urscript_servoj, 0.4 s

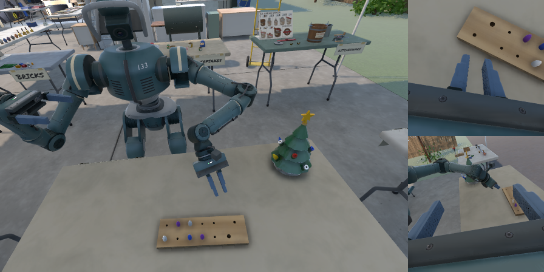R joints 40 29 8 116 -70 88 -25, 400 -155 370, 12 98 -14, 99 -12 3, 110. L joints 68 55 -76 107 -143 78 64, 564 310 92, 61 25 -75, 22 -96 -15, 22. Torso joints 312. Base. Camera 922 237 659, -75 6 -66, 11 99 -4
servoj([0.6920, 0.5087, 0.1333, 2.0248, -1.2259, 1.5372, -0.4311]) # right
rq_move(0) # right
servoj([1.1798, 0.9674, -1.3287, 1.8617, -2.5041, 1.3571, 1.1239]) # left
rq_move(205) # left
set_torso([0.312])
set_base([0.000, 0.000, 0.0000])

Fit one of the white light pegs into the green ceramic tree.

servoj([0.6876, 0.5082, 0.1346, 2.0261, -1.2262, 1.5373, -0.4340]) # right
servoj([1.1214, 0.8249, -1.3398, 1.8079, -2.5864, 1.1520, 1.1481]) # left
set_torso([0.313])
set_base([0.000, 0.000, -0.0001])
